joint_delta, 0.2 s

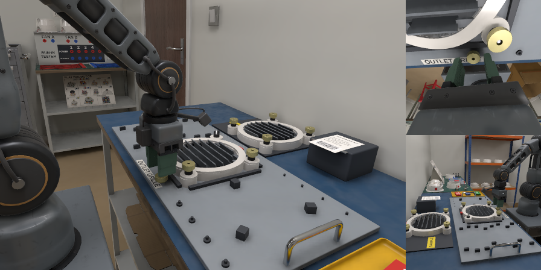R joints -11 -9 141 0 48 4, 316 46 853, 0 -1 -100, 13 -99 1, 41. Torso joints 361. Base. Camera 132 -475 1129, 45 82 -35, 88 -47 3

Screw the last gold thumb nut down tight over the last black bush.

R502509507504482493500 B500500500
